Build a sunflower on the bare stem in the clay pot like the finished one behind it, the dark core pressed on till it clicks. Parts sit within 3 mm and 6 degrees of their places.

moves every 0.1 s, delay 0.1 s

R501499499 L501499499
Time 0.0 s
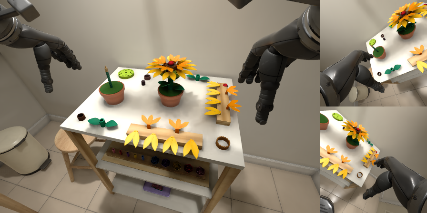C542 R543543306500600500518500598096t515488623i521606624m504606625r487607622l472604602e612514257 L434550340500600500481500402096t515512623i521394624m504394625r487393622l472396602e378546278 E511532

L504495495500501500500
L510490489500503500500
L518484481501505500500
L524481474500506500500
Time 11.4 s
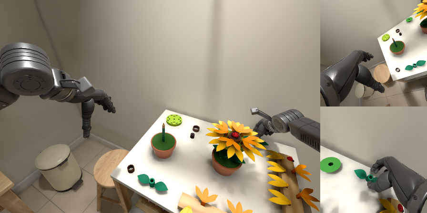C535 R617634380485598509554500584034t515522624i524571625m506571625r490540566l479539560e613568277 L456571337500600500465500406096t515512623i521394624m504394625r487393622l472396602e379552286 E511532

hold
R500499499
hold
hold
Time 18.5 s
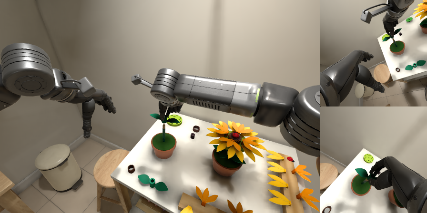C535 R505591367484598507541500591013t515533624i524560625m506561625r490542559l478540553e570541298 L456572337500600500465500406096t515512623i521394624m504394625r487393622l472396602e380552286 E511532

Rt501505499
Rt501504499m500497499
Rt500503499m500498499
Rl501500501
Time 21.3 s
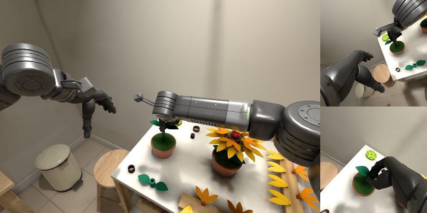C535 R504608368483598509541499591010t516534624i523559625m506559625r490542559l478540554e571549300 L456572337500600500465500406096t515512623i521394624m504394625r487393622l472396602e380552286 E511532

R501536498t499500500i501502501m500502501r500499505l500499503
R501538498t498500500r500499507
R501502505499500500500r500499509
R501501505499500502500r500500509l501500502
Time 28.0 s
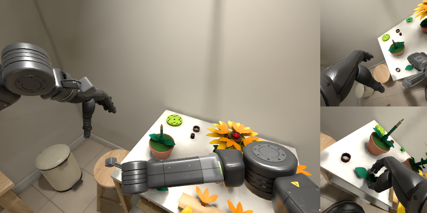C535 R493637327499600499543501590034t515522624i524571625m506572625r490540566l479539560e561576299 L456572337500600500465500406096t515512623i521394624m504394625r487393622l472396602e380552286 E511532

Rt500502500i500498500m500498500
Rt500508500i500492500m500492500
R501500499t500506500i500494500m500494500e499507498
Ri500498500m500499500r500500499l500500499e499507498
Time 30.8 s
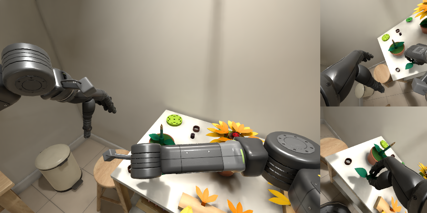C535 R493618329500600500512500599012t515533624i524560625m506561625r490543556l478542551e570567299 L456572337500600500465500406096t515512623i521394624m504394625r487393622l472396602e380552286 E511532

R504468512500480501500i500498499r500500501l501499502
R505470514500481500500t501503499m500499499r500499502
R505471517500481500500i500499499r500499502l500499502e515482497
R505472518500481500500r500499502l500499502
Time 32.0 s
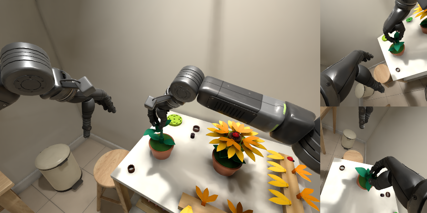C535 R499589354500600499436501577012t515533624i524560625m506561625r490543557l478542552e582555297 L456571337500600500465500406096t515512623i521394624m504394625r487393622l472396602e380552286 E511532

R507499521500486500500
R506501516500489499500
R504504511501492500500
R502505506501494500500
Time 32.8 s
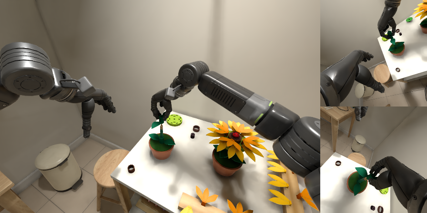C535 R502591366500600499418500557012t515534624i524560625m506561625r490543556l478542552e576558299 L456571337500600500465500406096t515512623i521394624m504394625r487393622l472396602e380552286 E511532

hold
hold
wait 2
R501501498501502502500
R501503498502503503500e509502497
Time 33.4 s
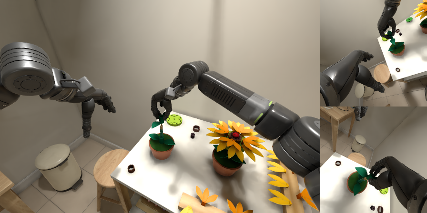C535 R502591366500600499418501557012t515534624i524560625m506561625r490543556l478542552e576558299 L456571337500600500465500406096t515512623i521394624m504394625r487393622l472396602e380552286 E511532

R502506498502503503500
R501507498
R501508498
R500506499
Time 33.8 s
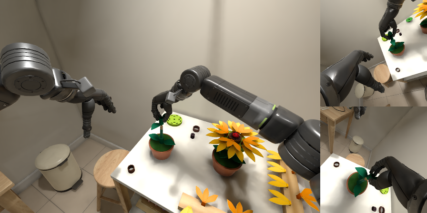C535 R502593366496600501420496560012t515534624i524560625m506561625r490543556l478542552e578560298 L456572337500600500465500406096t515512623i521394624m504394625r487393622l472396602e380552286 E511532

R501504499
R501503499
R501504499
R501506499
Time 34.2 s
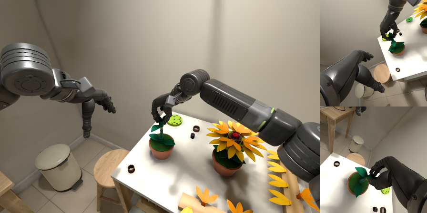C535 R502596366496600501420496560012t515534624i524560625m506561625r490543556l478542552e579561298 L456572337500600500465500406096t515512623i521394624m504394625r487393622l472396602e380552286 E511532

R501509499
R501511499
R501506499
R501503498
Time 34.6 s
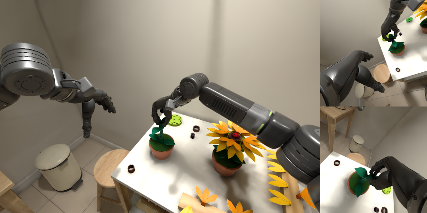C535 R502599366496600501420497560013t515533624i524560625m506561625r490543556l478542552e579563298 L456572337500600500465500406096t515512623i521394624m504394625r487393622l472396602e380552286 E511532

R501502498
R501505499
R501518499
R500530499
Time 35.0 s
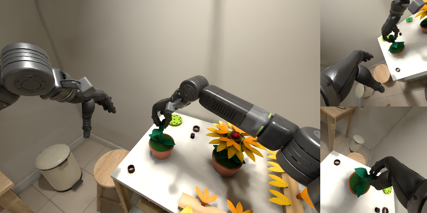C535 R502601366496600501420496560014t515532624i524560625m506562625r490543556l478542552e579564298 L456572337500600500465500406096t515512623i521394624m504394625r487393622l472396602e380552286 E511532

R500528499
R501515499
R501504499
R501501498
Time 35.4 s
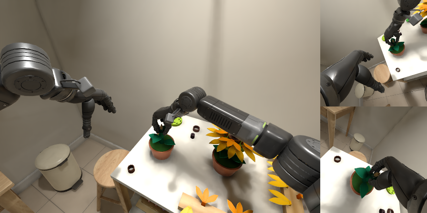C535 R502611366496600501420497560014t515532624i524560625m506562625r490543556l478542552e579570297 L456572337500600500465500406096t515512623i521394624m504394625r487393622l472396602e380552286 E511532

Rt500508498m500495498l501500499
hold
hold
R501500499500502500500
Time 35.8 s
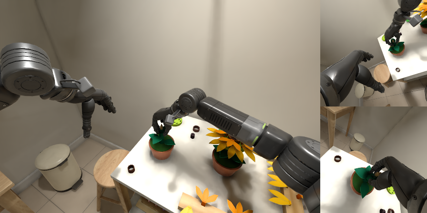C535 R502612366496600501420496560014t515532624i524560625m506562625r490543556l478542551e579570297 L456572337500600500465500406096t515512623i521394624m504394625r487393622l472396602e380552286 E511532

R501501499500504500500
hold
Rt500506499i500497500m500497499
Rt500502500i500499500m500499500
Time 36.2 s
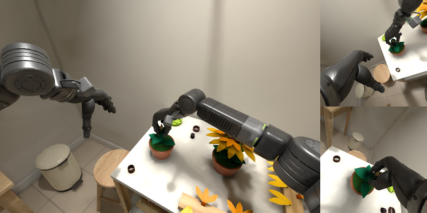C535 R502612366496600501422497563014t515532624i524560625m506562625r490543556l478542551e579570297 L456572337500600500465500406096t515512623i521394624m504394625r487393622l472396602e380552286 E511532

Rt500499500i500501500m500501500
Rt500499500m500501500
Rt500498500i500502500m500502500
Rt500498500i500503500m500502500
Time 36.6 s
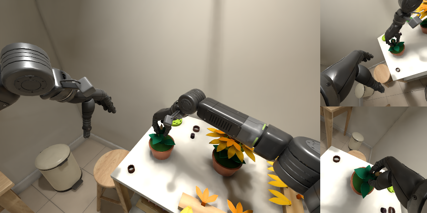C535 R502612366496600501422497563017t515530625i524561625m506563625r490543556l478542551e579570297 L456572337500600500465500406096t515512623i521394624m504394625r487393622l472396602e380552286 E511532

Rt500495500i500507500m500506500r500499501l500499501
Rr500500503
Rr500499504l500498505
Rr500497504l500499504
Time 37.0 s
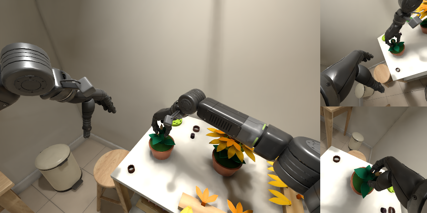C535 R502612366496600501422497563027t515526625i524568625m506568625r490542557l478541551e579570297 L456572337500600500465500406096t515512623i521394624m504394625r487393622l472396602e380552286 E511532

Rr500497504
Rr500498504l501498503
Rr500500502l501499503
R501492499r500500502
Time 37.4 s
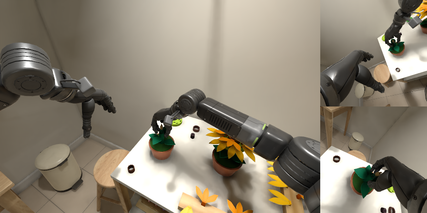C535 R502612366496600501422497563029t515525625i524569625m506569626r490539563l478539556e579570297 L456572337500600500465500406096t515512623i521394624m504394625r487393622l472396602e380552286 E511532

R501484499r500500502e500489502
R500476499r500500502l500500501
R501473498r500501501l500500501
R500469498l500500501
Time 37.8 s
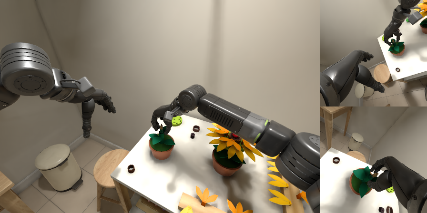C535 R502607366497600501422497563029t515525625i524569625m506569626r490539565l479539558e579567297 L456572337500600500465500406096t515512623i521394624m504394625r487393622l472396602e380552286 E511532

R503466498500501500500t500498500i500502500m500502500
R515465494500507499500t500492500i500508500m500507500
R529464490500515499500t500487500i500513500m500513500
R540467486499519499500t500483500i500516500m500516500e535476487
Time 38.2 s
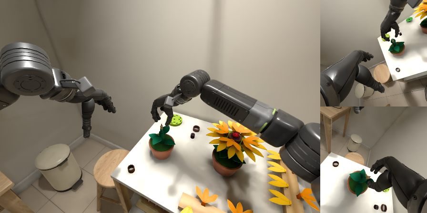C535 R504594365497600501424497565034t515522625i524572626m506572626r490540566l479539559e581560297 L456572337500600500465500406096t515512623i521394624m504394625r487393622l472396602e380552286 E511532

R544471485499519499500i500512500
R542482486499517498500
R535493488499515498500
R521499493499509499500m500501500
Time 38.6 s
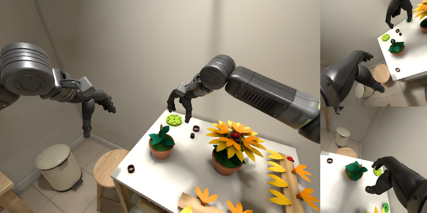C535 R520583360499600501444498583066t515506625i524588626m506587626r490540566l479539559e595552292 L456571337500600500465500406096t515512623i521394624m504394625r487393622l472396602e379552286 E511532

hold
R501499499
hold
R501499498500500500500
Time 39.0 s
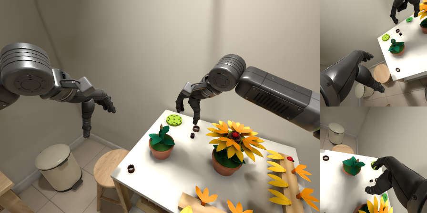C535 R526583358500600500451500587068t515505625i524588626m506588626r490540566l479539559e599552289 L456572337500600500465500406096t515512623i521394624m504394625r487393622l472396602e379552286 E511532

R501499498
hold
B501502500
B503508500
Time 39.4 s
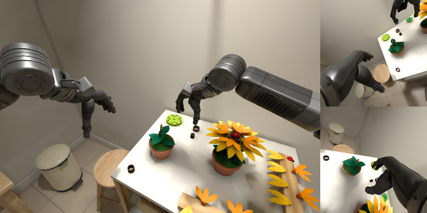C535 R526583358500600500451500587068t515505625i524588626m506588626r490540566l479539559e599552289 L456572337500600500465500406096t515512623i521394624m504394625r487393622l472396602e379552286 E511532

B506518500
B509528501
B511537501
B514544501
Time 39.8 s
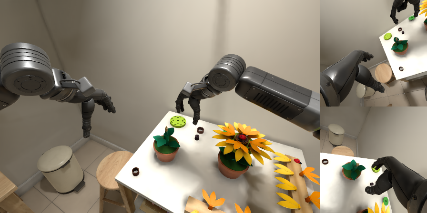C535 R525583358499600500451499587068t515505625i524588626m506588626r490540566l479539559e599552289 L455571337500600500465500406096t515512623i521394624m504394625r487393622l472396602e380552285 E511532

B516550501
B518555501
B519559501
B520561501
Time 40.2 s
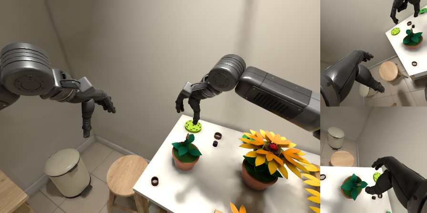C535 R525583358500600500451500587068t515505625i524588626m506588626r490540566l479539559e601552288 L456571337500600500465500406096t515512623i521394624m504394625r487393622l472396602e382552284 E511532

B520562501
B520561501
B519559501
B518555501
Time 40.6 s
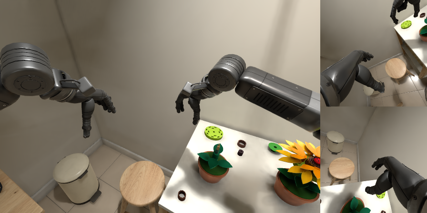C535 R526583358500600500451500587068t515505625i524588626m506588626r490540566l479539559e602552288 L456572337500600500465500406096t515512623i521394624m504394625r487393622l472396602e383552284 E511532

B516550500
B514544500
B511536501
B509526501
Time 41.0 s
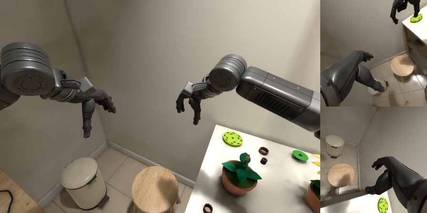C535 R526583358500600500451500587068t515505625i524588626m506588626r490540566l479539559e602552288 L456572337500600500465500406096t515512623i521394624m504394625r487393622l472396602e382552284 E511532

B506517500
B503508500
hold
hold
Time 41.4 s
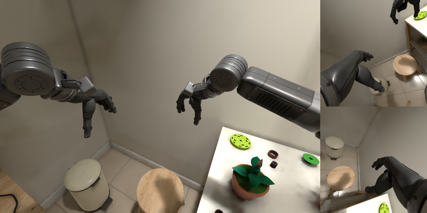C535 R526583358500600500451500587068t515505625i524588626m506588626r490540566l479539559e600552288 L457572337500600500465500406096t515512623i521394624m504394625r487393622l472396602e381552286 E511532

hold
hold
hold
hold
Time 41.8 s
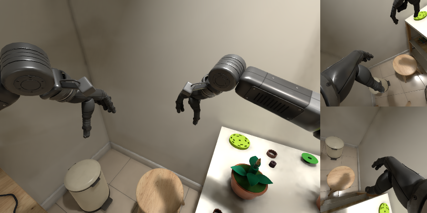C535 R525583358500600500451500587068t515505625i524588626m506588626r490540566l479539559e598552289 L456571337500600500465500406096t515512623i521394624m504394625r487393622l472396602e379552286 E511532

hold
hold
hold
hold
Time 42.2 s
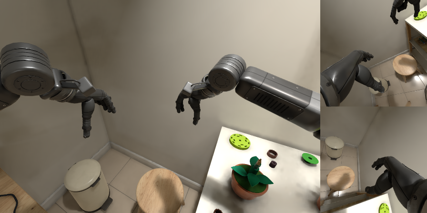C535 R526583358500600500451500587068t515505625i524588626m506588626r490540566l479539559e599552289 L456572337500600500465500406096t515512623i521394624m504394625r487393622l472396602e379552286 E511532

E495501
E476506
E446514
E411523
E382530
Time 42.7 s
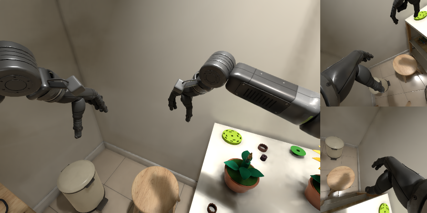C536 R515583360500600500444500583068t515505625i524588626m506588626r490540566l479539559e593551297 L447571333500600500473500404096t515512623i521394624m504394625r487393622l472396602e375552276 E506533

E364534
E360535
E370533
E394527
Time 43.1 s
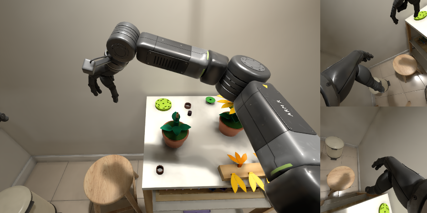C543 R447580350500600500410500543068t515505625i524588626m506588626r490540566l479539559e546549336 L401568293500600500525500403096t515512623i521394624m504394625r487393622l472396602e368549207 E476540

E429518
hold
hold
hold
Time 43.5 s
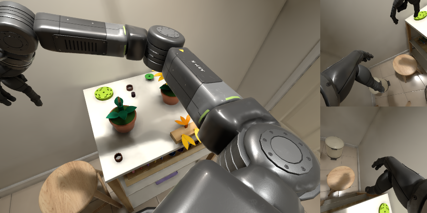C548 R406578323500600500400500508068t515505625i524588626m506588626r490540566l479539559e504547346 L385567254500600500558500419096t515512623i521394624m504394625r487393622l472396602e385547162 E454546

hold
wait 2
R503500502500501500500
R509503511500506500500
R517507522500511500500
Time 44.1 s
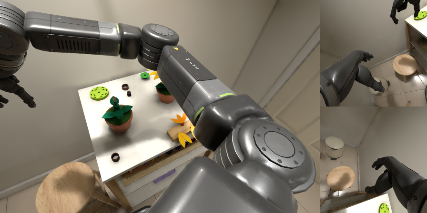C548 R405578322500600500400500506068t515505625i524588626m506588626r490540566l479539559e502547346 L385567252500600500560500420096t515512623i521394624m504394625r487393622l472396602e386547160 E453546

R525511532500516500500
R528513537500519500500
R529514540500521500500
R529514540500521500500e529504509
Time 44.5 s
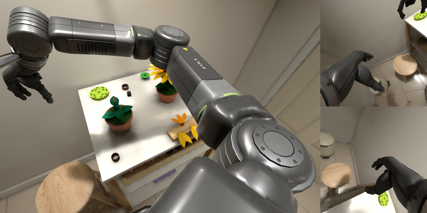C548 R413583333500600500404500526068t515505625i524588626m506588626r490540566l479539559e511549350 L385567252500600500560500420096t515512623i521394624m504394625r487393622l472396602e386547160 E453546

R529515539500520500500e527503507
R529514538500520500500
R529514538500520500500
R529515539500520500500
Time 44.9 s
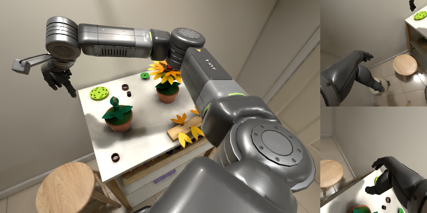C548 R424589349500600500415500553068t515505625i524588626m506588626r490540566l479539559e523551353 L384567252500600500560500420096t515512623i521394624m504394625r487393622l472396602e386547159 E453546

R529515539501520500500
R529514539501520500500
R529514538500521500500e518503502
R528514538500520500500e515502501
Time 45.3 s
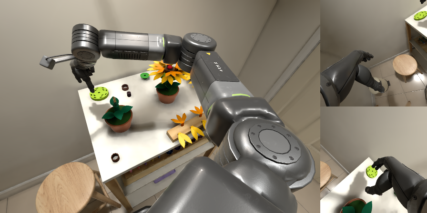C548 R436596365500600500434500575068t515505625i524588626m506588626r490540566l479539559e532555354 L384567252500600500560500420096t515512623i521394624m504394625r487393622l472396602e386547159 E453546

R529514539500520500500e514503501
R529514539500520500500e512504500
R528516538500521499500
R528514538501521500500
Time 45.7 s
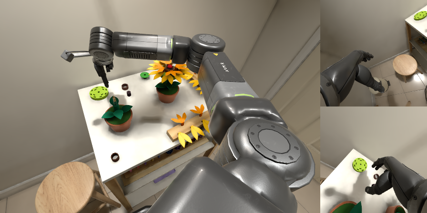C548 R447601381499600500457500590068t515505625i524588626m506588626r490540566l479539559e538555354 L384566252500600500560500420096t515512623i521394624m504394625r487393622l472396602e386547159 E453546

R528516538501520500500
R528515538500520500500
R529516538500520500500
R528515538500520500500e498503500
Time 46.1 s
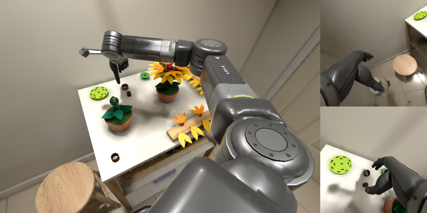C548 R458608397500600500485500599068t515505625i524588626m506588626r490540566l479539559e540559354 L384567252500600500560500420096t515512623i521394624m504394625r487393622l472396602e386547159 E453546

R528515537501520500500e495502500
R527514537501520500500
R528516537501520500500
R527517537500520500500
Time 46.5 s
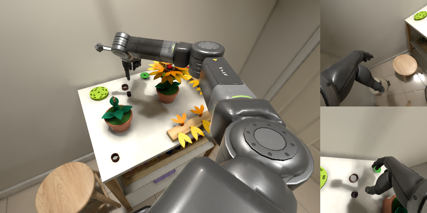C548 R469615413500600500514500599068t515505625i524588626m506588626r490540566l479539559e538560354 L384567252500600500560500420096t515512623i521394624m504394625r487393622l472396602e386547159 E453546

R526516534500519500500
R523515531500517500500
R519513525501514499500
R515511519501511499500
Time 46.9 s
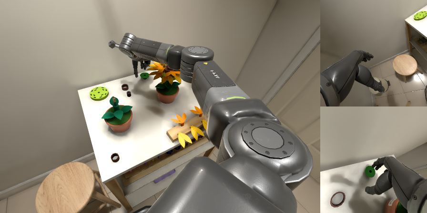C548 R480622427499600499539501592068t515505625i524588626m506588626r490540566l479539559e531564353 L384567252500600500560500420096t515512623i521394624m504394625r487393622l472396602e386547159 E453546

R510508514501509500500
R507507510501507500500
R503504504
R502501501
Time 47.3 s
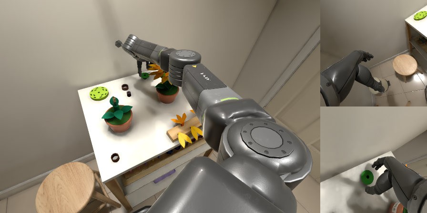C548 R485627433500600500552500586068t515505625i524588626m506588626r490540566l479539559e522566351 L384567252500600500560500420096t515512623i521394624m504394625r487393622l472396602e386547159 E453546

hold
hold
hold
hold
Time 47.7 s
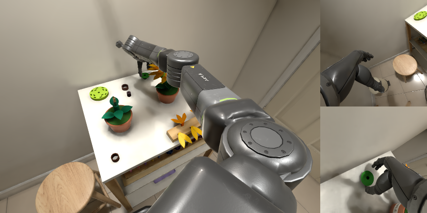C548 R485628434500600500552500585068t515505625i524588626m506588626r490540566l479539559e522566351 L384567252500600500560500420096t515512623i521394624m504394625r487393622l472396602e386547159 E453546

hold
hold
hold
R499498498
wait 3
